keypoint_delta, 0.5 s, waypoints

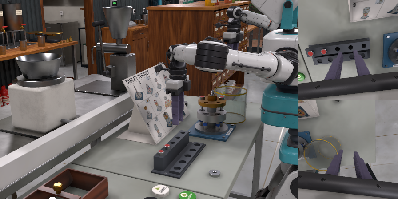R 418 367 1807, 0 100 0, 66 1 75, 35. L 103 477 1296, 1 100 0, 42 -1 91, 34. Base. Camera 614, 0 29 96, 100 2 0

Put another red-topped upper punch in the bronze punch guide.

R500500500500500500500500500 L456540416500500499500499499 B500500500
